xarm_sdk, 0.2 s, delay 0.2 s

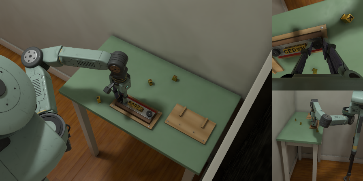R 593 8 53, 0 0 -100, 5 100 0, 32. Base. Camera 104 -564 1195, 40 39 -83, 68 -73 -2
arm.set_servo_cartesian([592.7, 7.8, 53.4, -179.9, 0.1, 176.9])
arm.set_gripper_position(223)
base.move(0.0, 0.0, 0.0)

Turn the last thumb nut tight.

arm.set_servo_cartesian([592.7, 7.8, 53.4, -180.1, 0.1, 228.2])
